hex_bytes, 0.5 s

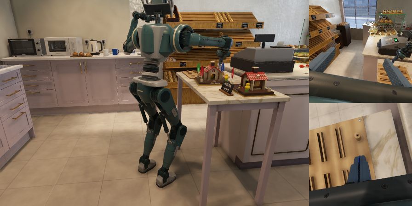R 597 260 1806, -5 88 47, 99 0 11, 1. L 32 -127 1986, 94 12 33, 30 24 -92, 110. Base. Camera 1226, 0 34 94, 100 1 0

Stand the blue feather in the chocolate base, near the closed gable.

7E4819522800800800FF3800800800800800800000800800800
